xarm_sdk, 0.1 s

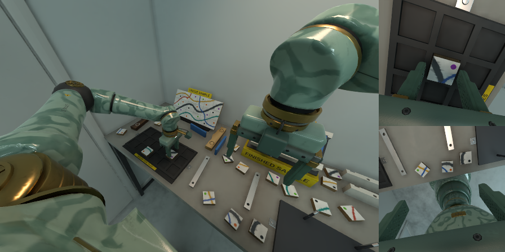R 347 25 308, 0 0 -100, 0 -100 0, 110. L 417 359 49, 0 0 -100, -100 -6 0, 50. Base. Head 36 39. Camera 127 51 548, 63 45 -63, 58 -81 0
right.set_servo_cartesian([346.6, 24.7, 308.1, 179.8, 0.2, 0.0])
right.set_gripper_position(850)
left.set_servo_cartesian([417.2, 358.8, 49.1, 179.8, -0.2, -86.3])
left.set_gripper_position(386)
base.move(0.0, 0.0, 0.0)
head.move(35.6, 39.1)

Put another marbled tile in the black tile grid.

right.set_servo_cartesian([347.4, 24.1, 308.0, 179.9, 0.2, 0.0])
left.set_servo_cartesian([437.5, 327.7, 62.5, 179.8, -0.2, -69.3])
left.set_gripper_position(494)
